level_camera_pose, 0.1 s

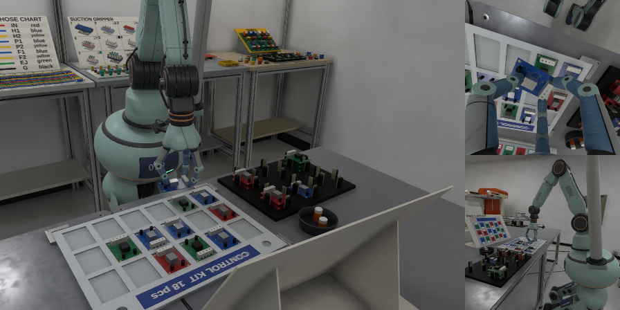R -105 451 864, 1 100 0, 91 -1 42, 49, tips 0 -42 147, 23 14 147, -25 14 147. Base. Camera 528, 2 40 91, 100 -5 0
R474613466501600500591499542049t500500500i500500500m500500500 B500500500

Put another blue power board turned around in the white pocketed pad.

R462613456501600499599499510035t500502500i497499499m504498499
